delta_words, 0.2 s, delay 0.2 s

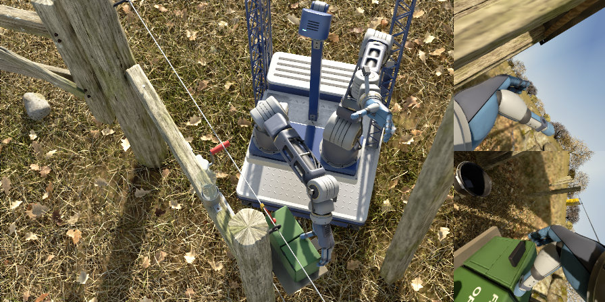R 101 1936 635, -45 86 -23, 50 3 -87, 81, tips -5 -13 99, 18 85 106, 3 86 105, -10 85 102. L 248 1531 845, -54 -45 -71, -82 8 57, 81, tips 13 10 103, 18 -89 104, 3 -89 105, -11 -90 102. Camera 2888, -8 89 45, 100 9 0

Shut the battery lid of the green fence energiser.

R right 1 up 30 tipnear 1 tipright 2 close 15t543520505i500500499m500499499r500500500 L near 1
